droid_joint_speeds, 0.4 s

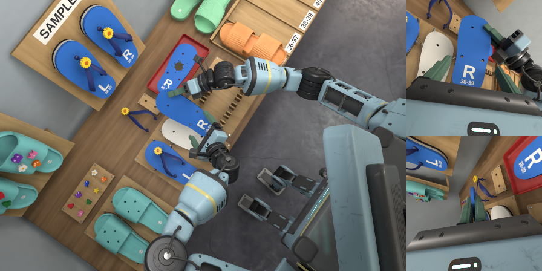R joints 64 16 -49 73 -119 36 49, 667 -7 155, 59 68 -42, 3 -55 -84, 6. L joints 113 25 -121 119 17 -62 -33, 510 30 178, 77 -32 -55, 5 -84 55, 98. Torso joints 483. Base. Camera 391 165 1101, 10 -13 -99, -79 -61 0

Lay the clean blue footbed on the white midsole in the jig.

[0.00, 0.00, 0.00, 0.01, -0.01, 0.00, 0.01, 0.93, -0.15, -0.12, 0.00, -0.22, -0.06, 0.07, 0.01, 0.11, 0.000, 0.000, 0.000, 0.000]
